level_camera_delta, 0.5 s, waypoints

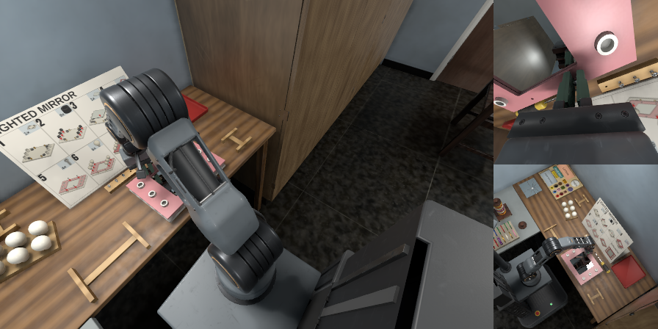R -346 622 457, 0 100 0, -83 -1 -56, 8. Base. Head -55 53. Camera 1454, 0 80 61, 100 0 0

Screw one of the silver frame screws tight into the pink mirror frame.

R500500500500571499493 E500500
